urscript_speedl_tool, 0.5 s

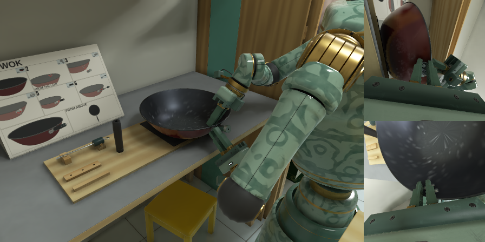R 99 439 751, -51 85 -12, 51 42 75, 9. L 108 461 725, -55 -56 62, 47 -82 -32, 12. Base. Camera 537, 0 50 87, 100 -1 0

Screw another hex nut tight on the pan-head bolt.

speedl(in_tool([0.000, 0.000, 0.000, 0.00, 0.00, 0.00]), a=5) # right
rq_move(240) # right
speedl(in_tool([-0.004, -0.005, 0.001, 0.00, 0.00, -1.02]), a=5) # left
rq_move(227) # left
set_base([0.000, 0.000, 0.000])
